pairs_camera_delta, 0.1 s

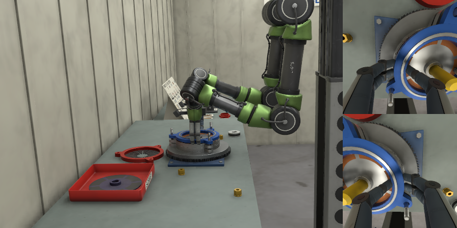R 120 69 1746, 4 99 13, 14 -13 98, 16, tips 0 -21 144, 12 12 146, -12 12 145. L 99 103 1588, 5 96 29, 13 -29 95, 16, tips 0 18 145, 12 -16 146, -12 -16 146. Base. Camera 519, -6 -98 -20

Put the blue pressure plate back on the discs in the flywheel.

R: position x=+0 y=+4 z=+0 rotation rx=-0.4 ry=+0.0 rz=-0.1 grip=+1 thumb thumb_x=+0 thumb_y=-2 thumb_z=+0 index index_x=+0 index_y=+1 index_z=+0 middle middle_x=+0 middle_y=+1 middle_z=+0 | L: position x=+1 y=+4 z=+2 rotation rx=+0.3 ry=+0.1 rz=-0.2 grip=+1 thumb thumb_x=+0 thumb_y=+2 thumb_z=+0 index index_x=+0 index_y=-1 index_z=+0 middle middle_x=+0 middle_y=-1 middle_z=+0 | base forward=+0 left=+0 turn_left=+0.0
